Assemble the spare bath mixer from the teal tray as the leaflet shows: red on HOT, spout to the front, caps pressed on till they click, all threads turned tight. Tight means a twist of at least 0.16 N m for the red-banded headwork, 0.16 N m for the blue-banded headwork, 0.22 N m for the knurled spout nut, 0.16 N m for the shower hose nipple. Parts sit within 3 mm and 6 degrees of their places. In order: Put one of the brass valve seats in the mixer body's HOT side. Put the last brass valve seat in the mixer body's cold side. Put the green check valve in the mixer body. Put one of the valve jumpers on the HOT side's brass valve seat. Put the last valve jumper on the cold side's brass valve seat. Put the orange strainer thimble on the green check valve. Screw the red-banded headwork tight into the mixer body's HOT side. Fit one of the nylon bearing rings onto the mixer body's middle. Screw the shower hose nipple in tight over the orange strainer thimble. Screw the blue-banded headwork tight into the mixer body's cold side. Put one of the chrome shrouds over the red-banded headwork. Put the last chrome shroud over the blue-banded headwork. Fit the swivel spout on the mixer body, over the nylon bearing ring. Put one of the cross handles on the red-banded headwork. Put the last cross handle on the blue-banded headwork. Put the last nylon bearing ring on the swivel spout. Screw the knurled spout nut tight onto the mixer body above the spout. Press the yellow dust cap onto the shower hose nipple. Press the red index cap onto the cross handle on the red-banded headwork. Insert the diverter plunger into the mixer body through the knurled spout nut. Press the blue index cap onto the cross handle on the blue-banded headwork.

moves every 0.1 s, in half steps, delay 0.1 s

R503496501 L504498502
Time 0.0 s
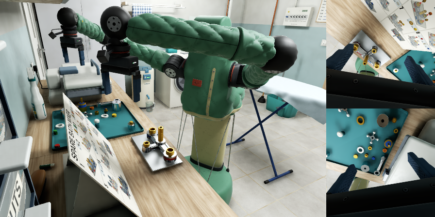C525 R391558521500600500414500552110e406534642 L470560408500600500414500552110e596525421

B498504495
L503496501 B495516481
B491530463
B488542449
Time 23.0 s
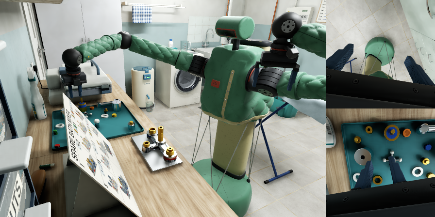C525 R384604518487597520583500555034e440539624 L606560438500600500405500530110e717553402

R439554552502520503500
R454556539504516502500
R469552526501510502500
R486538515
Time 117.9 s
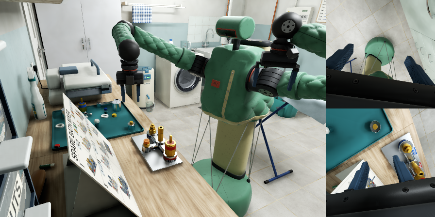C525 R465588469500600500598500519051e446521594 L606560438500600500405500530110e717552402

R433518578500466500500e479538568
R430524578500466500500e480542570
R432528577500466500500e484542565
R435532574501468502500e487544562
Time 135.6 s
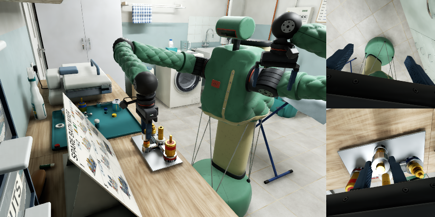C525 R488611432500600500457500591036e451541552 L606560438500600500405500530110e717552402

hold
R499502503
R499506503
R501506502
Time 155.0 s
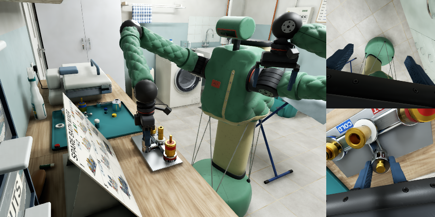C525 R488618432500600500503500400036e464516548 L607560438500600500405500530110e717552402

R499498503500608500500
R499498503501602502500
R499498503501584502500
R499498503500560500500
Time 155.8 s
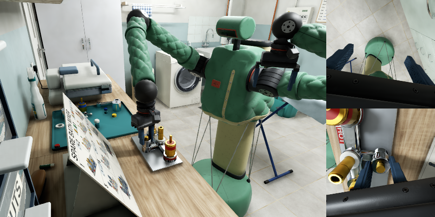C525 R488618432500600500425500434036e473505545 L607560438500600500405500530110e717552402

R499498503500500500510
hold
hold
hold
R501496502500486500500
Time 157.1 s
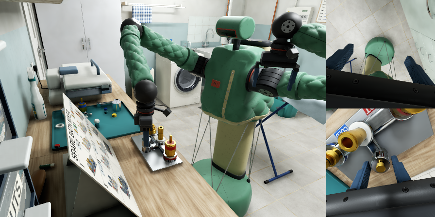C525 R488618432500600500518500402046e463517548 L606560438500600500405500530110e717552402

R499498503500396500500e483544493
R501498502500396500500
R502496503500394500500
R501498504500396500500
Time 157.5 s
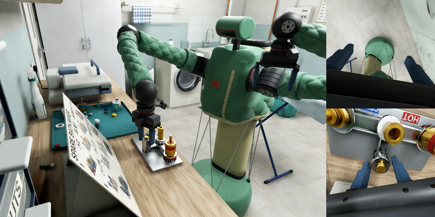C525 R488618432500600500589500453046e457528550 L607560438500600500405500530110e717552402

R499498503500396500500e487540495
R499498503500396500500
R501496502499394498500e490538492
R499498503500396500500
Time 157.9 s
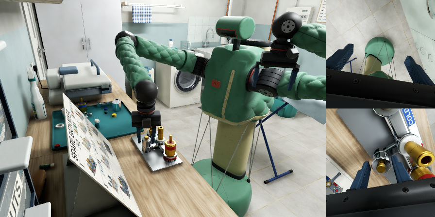C525 R488618432500600500595500531046e454535551 L607560438500600500405500530110e717552402

R499496503500396500500
R502498503500394500500e492536491
R499498503500396500500
R501498502500394500500
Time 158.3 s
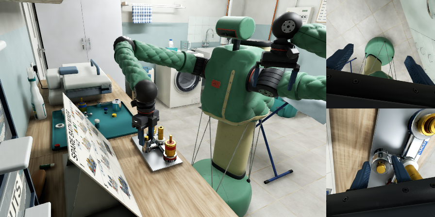C525 R488618432500600500545500589046e451541551 L606560438500600500405500530110e717552402

R499498503500394500500e496530491
R502496503500394500500
R501496504500394500500
R499498503500396500500e498528490
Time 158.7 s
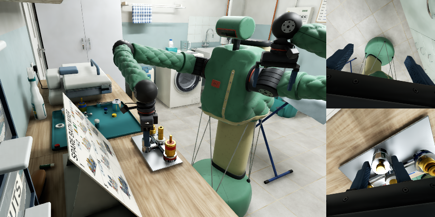C525 R488618432500600500467500594046e450546552 L607560438500600500405500530110e717552402

R499498503500392500500
R501498502500394500500
R499498503500394500500e499526491
R499498503500406500500
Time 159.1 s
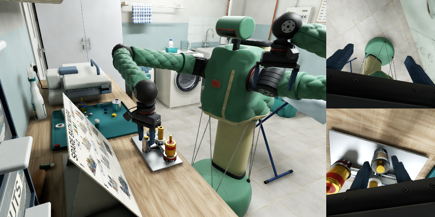C525 R488619432500600500409500543046e448550552 L607560438500600500405500530110e717552402

R501496502500426500500
R502496503500454500500
R501496504500480500500
hold
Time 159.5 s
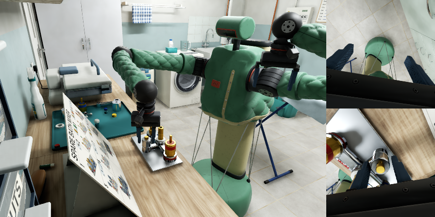C525 R488618432500600500400500497046e448552552 L607560438500600500405500530110e717552402

hold
R501498502500500500460
R501498502500500500460
R499496503500502500462
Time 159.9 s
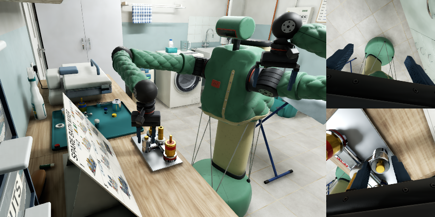C525 R488618432500600500400500495036e448552552 L607560438500600500405500530110e717552402

hold
R499496503498504501500
R499496503498520501500
R499498503500542500500e506496488
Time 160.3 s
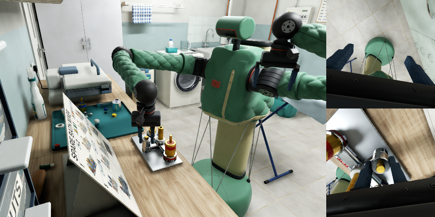C525 R488618432500600500400500499036e448552552 L607560438500600500405500530110e717552402

R499498503500568500500
R499498503500588500500
R499498503500598500500e508488487
R499498503500600500500
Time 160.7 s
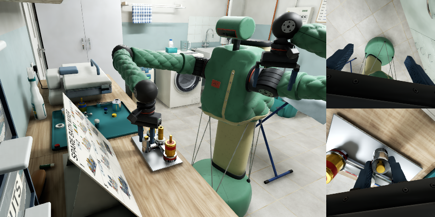C525 R488618432500600500414500551036e449549552 L607560438500600500405500530110e717552402

R499498503500600500500
R499498503500600500500e509486489
R499498503500598500500
R499498503500598500500
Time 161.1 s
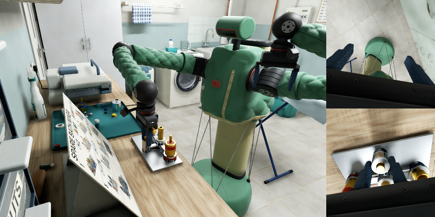C525 R488618432500600500472500596036e450544552 L607560438500600500405500530110e717552402

R499498503500598500500e509486489
R499498503500598500500
R499498503500598500500
R499498503500600500500e513482486
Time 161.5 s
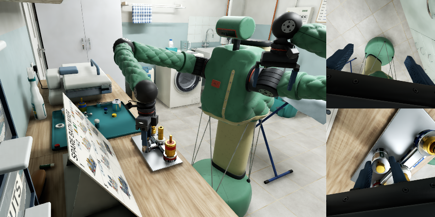C525 R488619432500600500545500589036e451540551 L607560438500600500405500530110e717552402

R499498503500598500500
R499498503500596500500
R498498504500598500500e513482486
R499498503500600500500
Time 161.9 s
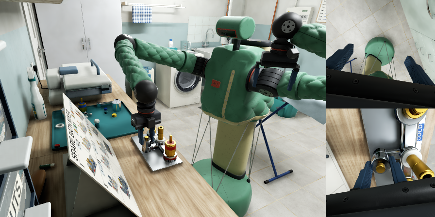C525 R488619432500600500593500535036e454534551 L607560438500600500405500530110e717552402

R499498503500598500500
R499498503500596500500e517478486
R499498503500580500500
R499496503500560500500
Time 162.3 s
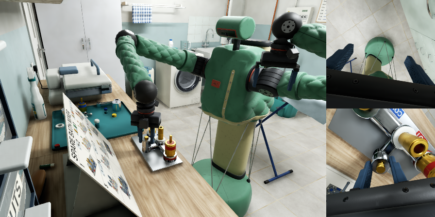C525 R488619432500600500594500466037e457528550 L606560438500600500405500530110e717552402

R499496503500538500500
R499496503500522500500
R499496503500514500500
hold
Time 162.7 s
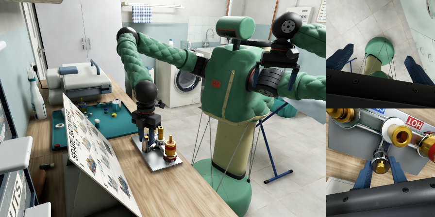C525 R488619432500600500584500445037e457527550 L606560438500600500405500530110e717552402

hold
R499496503498502501510
hold
R499496503500502500500
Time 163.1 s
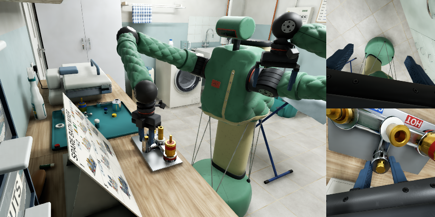C525 R488619432500600500583500444044e457527550 L607560438500600500405500530110e717552402

hold
hold
hold
R501486504
R499470506
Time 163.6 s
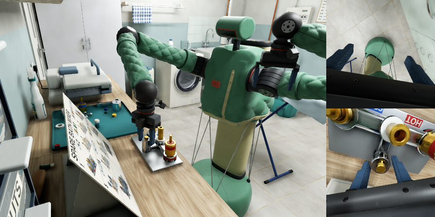C525 R488618432500600500583500444046e457526550 L606560438500600500405500530110e717552402

R492448513500498500500
R482432523500494500500
R462426541502488499500e492482537
R447432556503484498508e485486552
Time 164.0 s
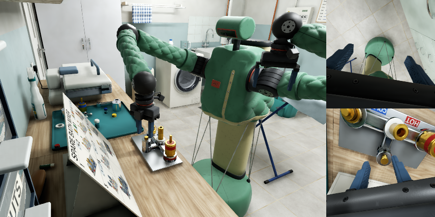C525 R485607435500600500584500446046e456521558 L607560438500600500405500530110e717552402

R437444568503480498500e478496559
R433454571503478498500e476502563
R428462575503478498500
R430470575504478499500
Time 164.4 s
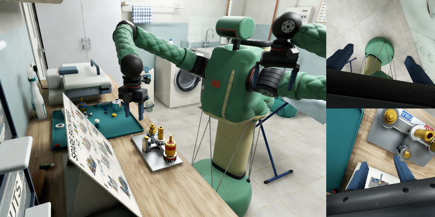C525 R471596449501600502592500460054e451520574 L606560438500600500405500530110e717552402

R429474576504478499500
R427476577504476499500
R425482579504476499500e484514557
R427486577504476499500e487512555
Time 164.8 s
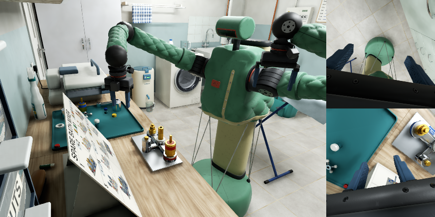C525 R455591465501600506597500477054e446522591 L607560438500600500405500530110e717552402

R427486577504478499500e487516555
R424490580506478501500e488520552
R425494579506476501500e489522551
R427498577504476499500e490524548
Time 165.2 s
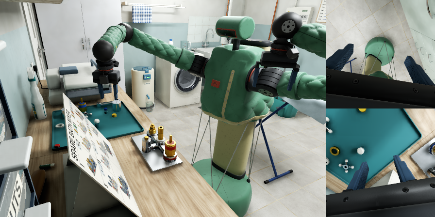C525 R438589482500600509600500494054e444525606 L607560438500600500405500530110e717552402

R425500579504478499500e491522547
R425502579506478501500e494520548
R424504580506476501500e495522545
R427508577504476502500e495524542
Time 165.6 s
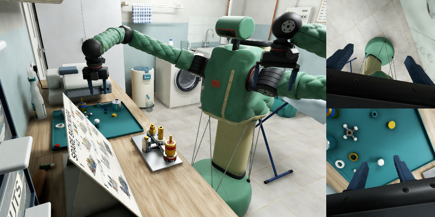C525 R422589499499599512599500512054e443529619 L606560438500600500405500530110e717552402

R425512579504478502500e495526542
R424514580504478502500e496526539
R426520576504476502500e497526534
R428526575504476502500e497526531
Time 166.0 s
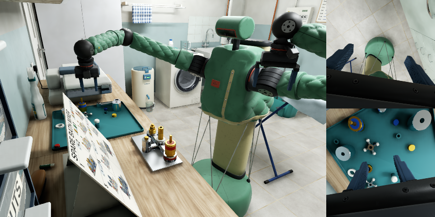C525 R405593515495599515596500529054e442535630 L606560438500600500405500530110e717553402

R431534572504478502500
R438540565504482502500
R454546549503486501500
R470544533501490502500
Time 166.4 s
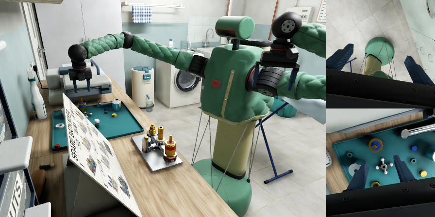C525 R390601529492598516590500544054e442541638 L606560438500600500405500530110e717553402

R485534517
R496524508
hold
hold
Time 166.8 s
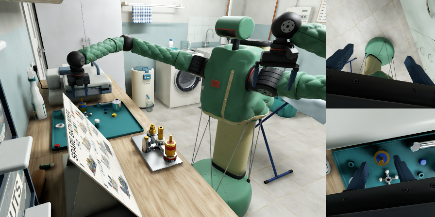C525 R387609532491598516589500547054e442544640 L606560438500600500405500530110e717553402

hold
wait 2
R502498499
hold
hold
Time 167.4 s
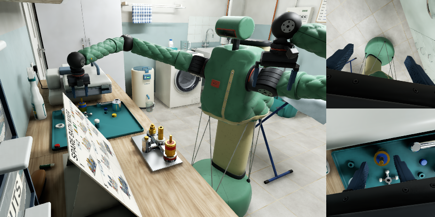C525 R387608532491598516589500546054e442544640 L606560438500600500405500530110e717553402

hold
R504508502e497498485
R504520502
R501534502
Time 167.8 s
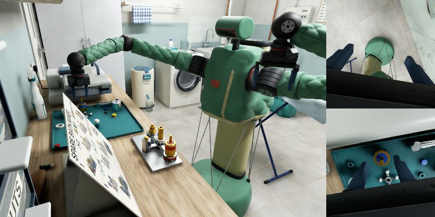C525 R388610532491598517589500546054e442544640 L606560438500600500405500530110e717553402

R501546502
R501548502
R501538502
R503524501500498500500
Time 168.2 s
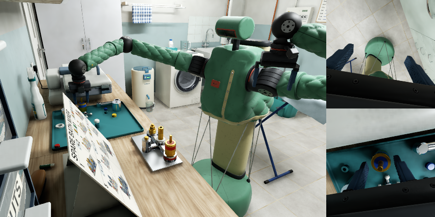C525 R387620532491598517589500546054e441547639 L606560438500600500405500530110e717553402

R504514502
R501502502500500500500
R501498502
hold
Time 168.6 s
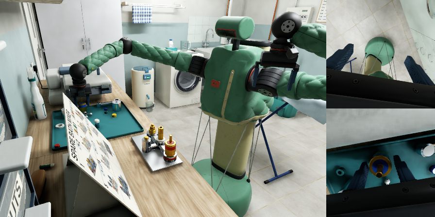C525 R387623532491598517588500547054e440548639 L606560438500600500405500530110e717553402

R501498502500500500460
R501496502500500500460
R501496502500500500460
R501496502500500500460
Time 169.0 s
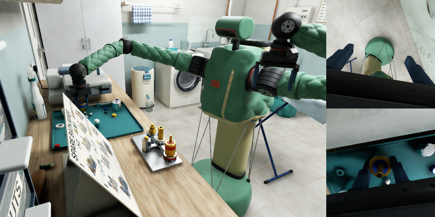C525 R387623532491598517588500547041e440548639 L606560438500600500405500530110e717553402

hold
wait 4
R503484501
R508468497500498500500e500486486
R523448487500492500500e501476484
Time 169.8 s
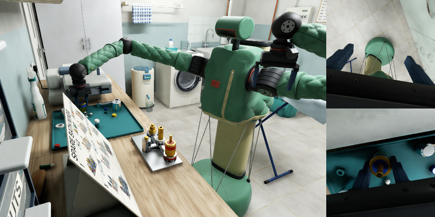C525 R388621532491598517588500547041e441547639 L606560438500600500405500530110e717553402

R541434474500484500500
R559432459500476500500
R574438449500470500500
R579450445500468500500e500472466
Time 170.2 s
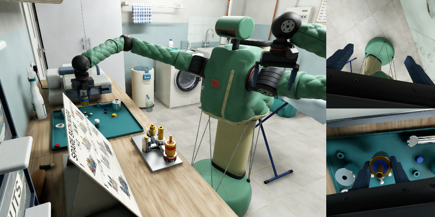C525 R398609525489598515581500559041e442541637 L606560438500600500405500530110e717552402

R582458443500466500500e500472461
R585462441500464500500e499474457
R587466442499464498500e497482453
R588472441499464498500e497482451
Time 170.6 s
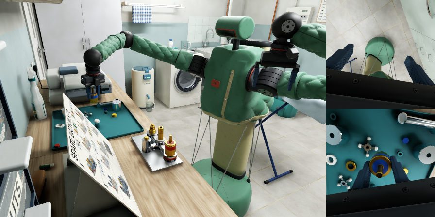C525 R416600512485598512562500578041e442535630 L606560438500600500405500530110e717553402

R587476440500464500500e498480445
R587478440500464500500e498482441
R587480440499464498500e498484438
R590482440499464498500e500482437
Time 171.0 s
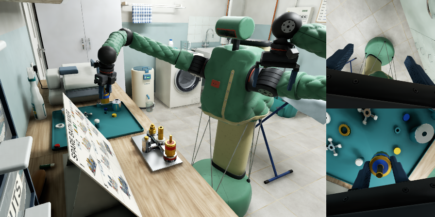C525 R435596499482598507539500592041e442531620 L606560438500600500405500530110e717552402

R587486442500464500500e502484436
R590488440500462500500e503486430
R589490438500462500500e504490424
R590492437499464498500e505490423
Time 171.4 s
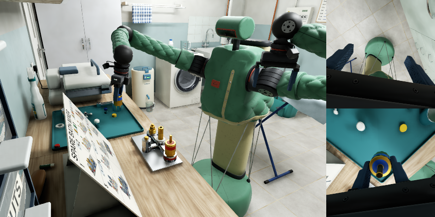C525 R454593485481598503512500599041e443527606 L607560438500600500405500530110e717553402

R592496439499464498500e506492421
R590500440500462500500e507494419
R588504441500462500500e509500418
R587512442499464498500e509506418
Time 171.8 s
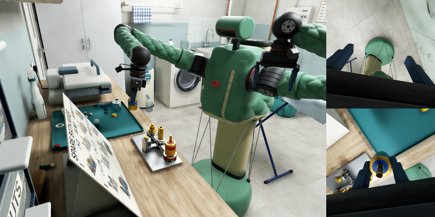C525 R474594471481598497483499599041e446524590 L607560437500600500405500530110e717552402

R583518445499466498500e511510417
R567526456498474501500e509514428
R550536467498480501500e505522441
R529542485499488498500e499526460
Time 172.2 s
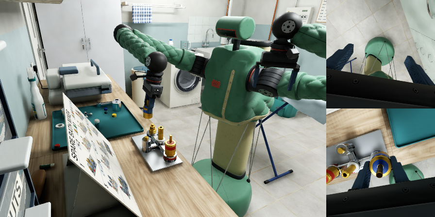C525 R490599460482598493461499592041e448526576 L607560437500600500405500530110e717552402

R510546498499494498500e496528473
R501534502
R501522502
R501508502
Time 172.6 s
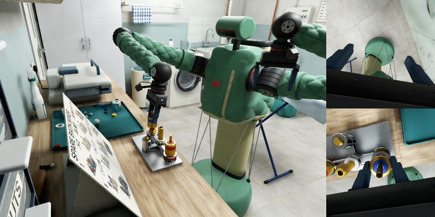C525 R493608458483598492457500590041e447530574 L606560438500600500405500530110e717552402

hold
hold
hold
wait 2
R499498506
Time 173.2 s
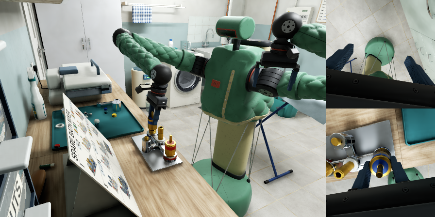C525 R493609458483598492457500591041e447530573 L607560438500600500405500530110e717552402

hold
R499496506
hold
hold
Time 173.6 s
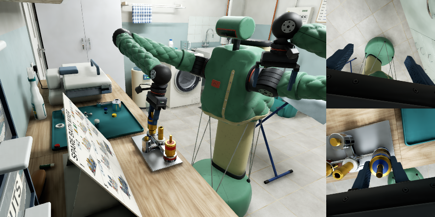C525 R493609458483598492458500591041e446530574 L607560438500600500405500530110e717552402

hold
R501502502
R501506502
R501506502
R501504502
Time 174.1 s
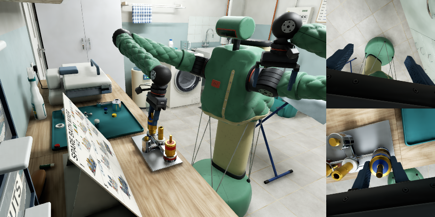C525 R493611458483598492458500591041e446531573 L607560438500600500405500530110e717552402

R499502503
R499504503
hold
hold
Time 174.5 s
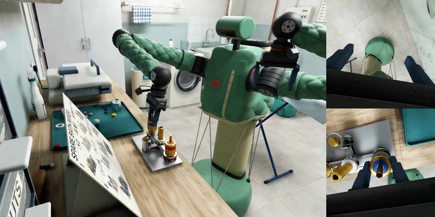C525 R493611458483598492458500591041e446531573 L607560438500600500405500530110e717552402

R499502503
R499498503
R501498504
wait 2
R501500504
R501502504
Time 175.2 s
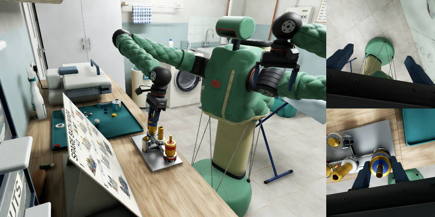C525 R493611458483598491458500591041e446531574 L607560438500600500405500530110e717552402

R501504504
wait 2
R502502503
R502498503
hold
R501496504
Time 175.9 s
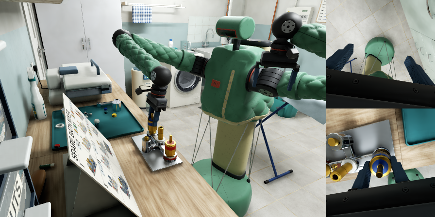C525 R493611458483598492458500591041e446531573 L606560437500600500405500530110e717552402

hold
R499494506
hold
R498496504
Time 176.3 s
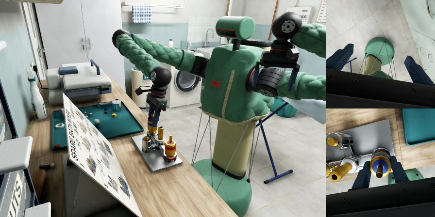C525 R493611458483598491457501590041e446532574 L607560437500600500405500530110e717552402

hold
R497496502
hold
R498496501
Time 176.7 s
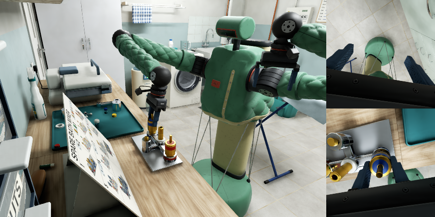C525 R493611458484598492457501590041e446532574 L607560438500600500405500530110e717552402

R500496500
hold
R501496502
hold
R502496503
